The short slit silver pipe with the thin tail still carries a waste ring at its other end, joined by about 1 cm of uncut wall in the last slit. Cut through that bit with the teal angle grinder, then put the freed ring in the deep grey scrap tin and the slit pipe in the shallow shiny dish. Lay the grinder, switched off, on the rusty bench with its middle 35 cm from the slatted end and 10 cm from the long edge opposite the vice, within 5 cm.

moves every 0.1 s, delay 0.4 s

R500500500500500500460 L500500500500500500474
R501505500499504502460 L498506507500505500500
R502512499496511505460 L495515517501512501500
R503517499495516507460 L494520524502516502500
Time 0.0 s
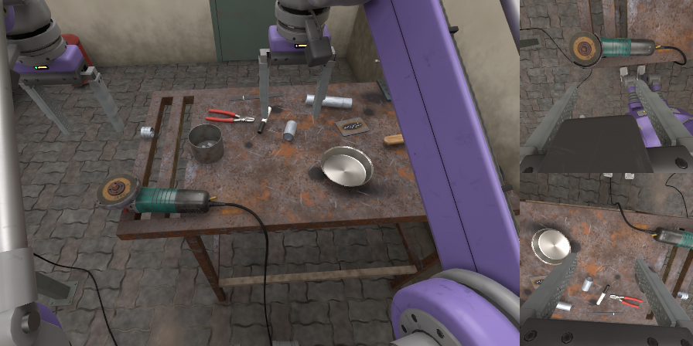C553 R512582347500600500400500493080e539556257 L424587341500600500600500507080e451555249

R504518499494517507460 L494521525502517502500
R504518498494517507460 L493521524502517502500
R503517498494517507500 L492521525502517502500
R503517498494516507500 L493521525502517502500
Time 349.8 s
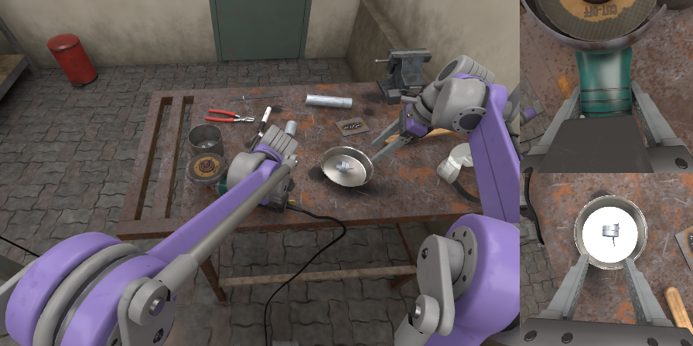C553 R573635369467594510528500596048e553561268 L484663356463592514535500594061e466562265

L500502500500500500515
hold
hold
L500501500
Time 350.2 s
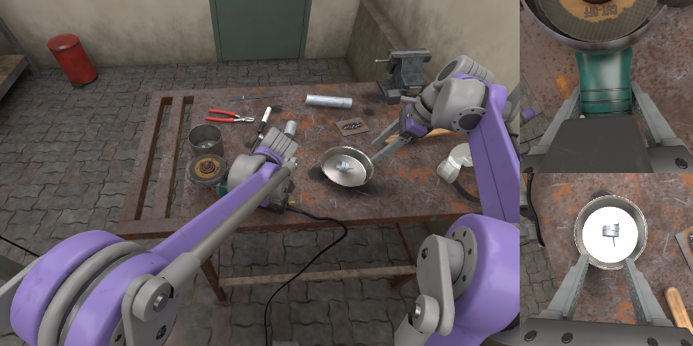C553 R573635369467594510528500596048e553561269 L484664356462592514535500594061e467562265

hold
hold
L501498499
L505486498
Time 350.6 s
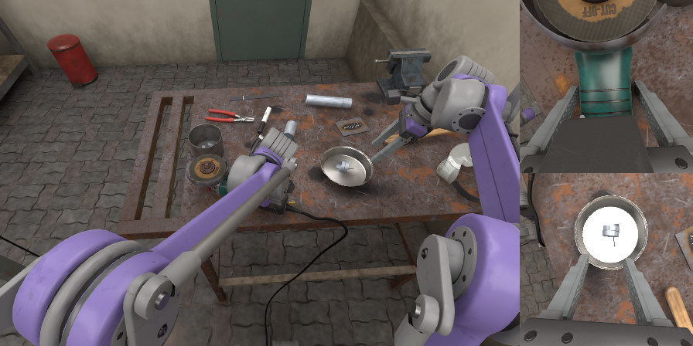C553 R573635370467594510528500596048e553561269 L484664357462592514535500594076e467562265

L511473496
L514468495
L513468494
L506469493
L498470491
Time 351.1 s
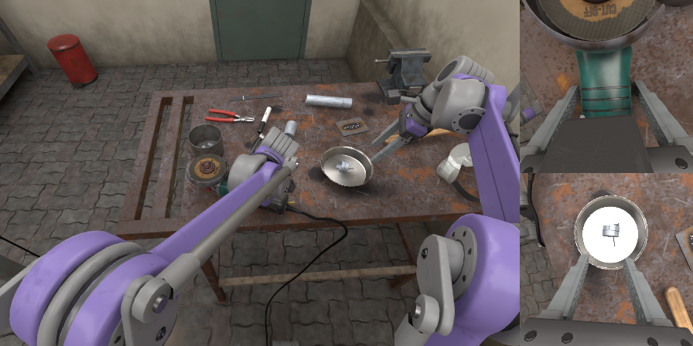C553 R573635369467594510528500596048e553561269 L485660356462592514535500594076e466561263

L488472487
L479474484
L474476482
L472476481
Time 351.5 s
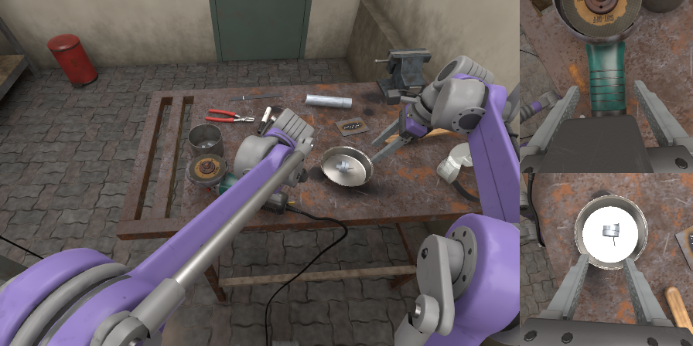C554 R579638370467594510528500596048e558564269 L495650353462592514535500594076e469561257

L471475481
L474477483
L484486490
hold
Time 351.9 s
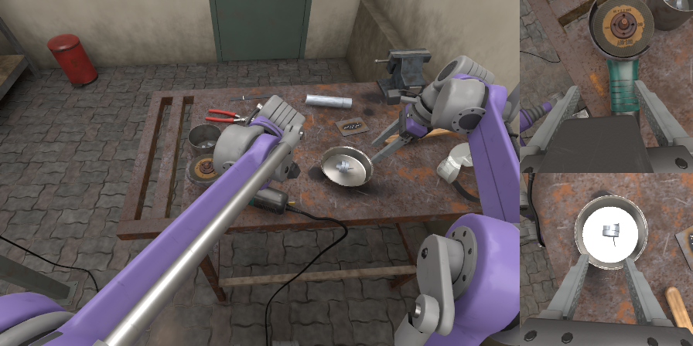C554 R579638370467594510528500596048e558564269 L487639347463592514535500594076e464558248

L500500500500499501500
hold
hold
hold
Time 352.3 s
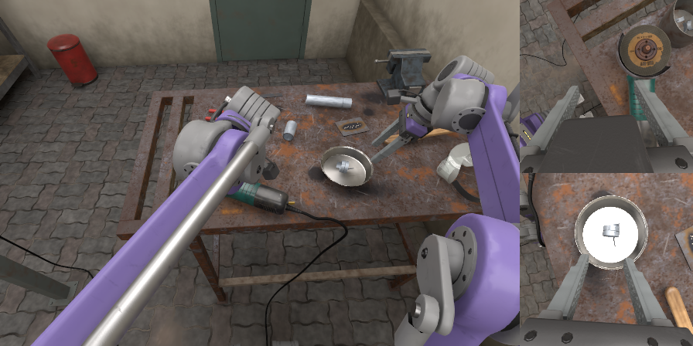C553 R573635369467594510528500596048e553561269 L472627340463592514535500594076e453553238

hold
hold
hold
hold
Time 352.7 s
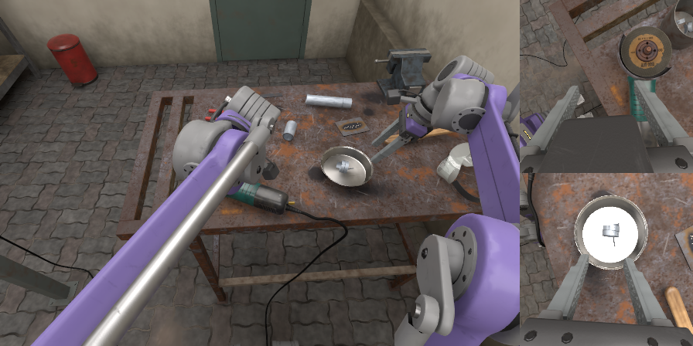C554 R579638370467594510528500596048e558564269 L477630340462591514534500594076e459556238

hold
hold
hold
hold
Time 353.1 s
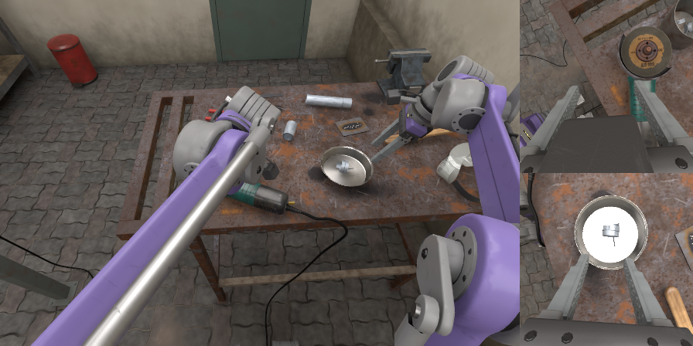C554 R579638370467594510528500596048e558564269 L477630340462591514534500594076e459556238

hold
hold
hold
hold
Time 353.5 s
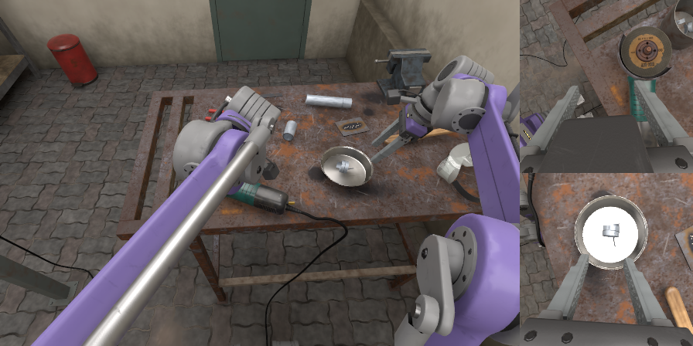C553 R573635369467594510528500596048e553561269 L472627340462591514534500594076e453553238

done
